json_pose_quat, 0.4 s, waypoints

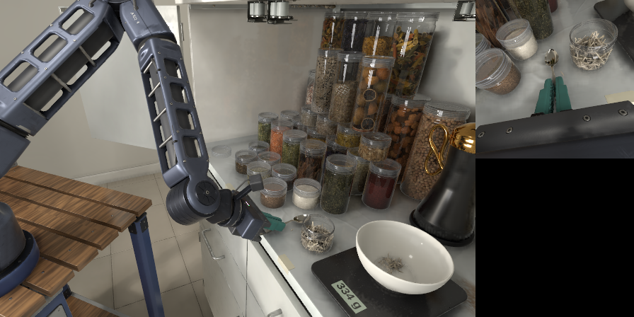R 713 218 18, 60 59 -54, 70 -71 -1, 6. Camera 818 -293 453, -33 83 -46, 93 37 0
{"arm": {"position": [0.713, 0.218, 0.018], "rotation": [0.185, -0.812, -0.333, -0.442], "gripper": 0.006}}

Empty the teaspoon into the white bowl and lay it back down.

{"arm": {"position": [0.713, 0.218, 0.017], "rotation": [0.180, -0.812, -0.337, -0.442], "gripper": 0.022}}
